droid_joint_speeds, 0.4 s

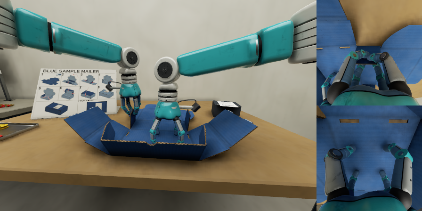R joints 89 24 -84 76 91 -79 -61, 491 -28 15, -1 0 -100, -65 76 1, 83, tips 0 -48 123, 49 0 123, 0 48 123, -47 0 123. L joints 92 28 -82 57 92 -79 -92, 606 113 66, 11 0 -99, 76 65 8, 2, tips 0 2 118, 8 0 121, 0 -14 123, -14 0 128. Torso joints 366. Base. Head 0 14. Camera 170 0 207, 97 0 -25, 0 -100 0

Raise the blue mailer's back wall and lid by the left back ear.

[-0.01, 0.01, 0.00, 0.01, 0.00, 0.01, 0.00, 0.34, 0.000, 0.000, 0.000, -0.004, 0.000, -0.001, 0.000, 0.000, 0.000, -0.003, 0.000, 0.001, 0.03, 0.29, -0.05, 0.68, -0.01, 0.03, 0.41, 1.00, 0.000, -0.027, -0.014, 0.000, 0.000, 0.000, 0.000, 0.000, 0.000, 0.028, 0.000, -0.017, -0.001, 0.000, 0.000, 0.000, 0.00, 0.00]
